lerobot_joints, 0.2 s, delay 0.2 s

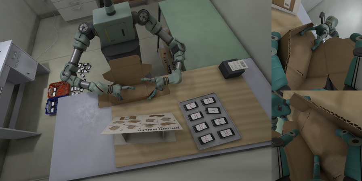R joints 69 37 -77 101 -96 60 -53, 492 -5 889, 0 74 -67, 0 -67 -74, 110, tips 0 -63 147, 55 32 146, -54 32 147. L joints 41 44 -44 87 -62 76 -105, 492 115 937, -3 -100 -9, 0 -9 100, 142, tips 0 96 136, 88 -50 135, -90 -51 134. Torso joints 327. Base. Camera 926 90 1785, -44 -4 -90, 17 98 -13
{"right_j1.pos": 68.7, "right_j2.pos": 36.8, "right_j3.pos": -77.4, "right_j4.pos": 100.6, "right_j5.pos": -96.1, "right_j6.pos": 60.1, "right_j7.pos": -53.4, "right_grip.pos": 77, "right_thumb_x.pos": 0.0, "right_thumb_y.pos": -62.8, "right_thumb_z.pos": 146.6, "right_index_x.pos": 54.9, "right_index_y.pos": 31.5, "right_index_z.pos": 146.4, "right_middle_x.pos": -54.4, "right_middle_y.pos": 31.5, "right_middle_z.pos": 146.7, "left_j1.pos": 41.0, "left_j2.pos": 44.0, "left_j3.pos": -44.3, "left_j4.pos": 86.5, "left_j5.pos": -62.2, "left_j6.pos": 76.5, "left_j7.pos": -104.9, "left_grip.pos": 100, "left_thumb_x.pos": 0.0, "left_thumb_y.pos": 96.2, "left_thumb_z.pos": 136.2, "left_index_x.pos": 87.9, "left_index_y.pos": -49.7, "left_index_z.pos": 134.6, "left_middle_x.pos": -90.0, "left_middle_y.pos": -51.0, "left_middle_z.pos": 133.5, "t1.pos": 326.6, "forward.pos": 0.0, "left.pos": 0.0, "turn_left.pos": 0.0}

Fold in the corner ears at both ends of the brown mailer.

{"right_j1.pos": 72.3, "right_j2.pos": 39.2, "right_j3.pos": -76.0, "right_j4.pos": 103.3, "right_j5.pos": -93.5, "right_j6.pos": 60.7, "right_j7.pos": -51.1, "right_grip.pos": 84, "right_thumb_x.pos": 0.0, "right_thumb_y.pos": -63.0, "right_thumb_z.pos": 146.6, "right_index_x.pos": 53.7, "right_index_y.pos": 39.3, "right_index_z.pos": 146.0, "right_middle_x.pos": -55.4, "right_middle_y.pos": 48.5, "right_middle_z.pos": 143.7, "left_j1.pos": 40.9, "left_j2.pos": 44.2, "left_j3.pos": -44.2, "left_j4.pos": 87.0, "left_j5.pos": -62.2, "left_j6.pos": 76.1, "left_j7.pos": -104.6, "left_grip.pos": 100, "left_thumb_x.pos": 0.0, "left_thumb_y.pos": 93.7, "left_thumb_z.pos": 138.6, "left_index_x.pos": 84.0, "left_index_y.pos": -48.5, "left_index_z.pos": 137.1, "left_middle_x.pos": -84.5, "left_middle_y.pos": -49.4, "left_middle_z.pos": 137.0, "t1.pos": 325.7, "forward.pos": 0.1, "left.pos": 0.2, "turn_left.pos": 0.0}
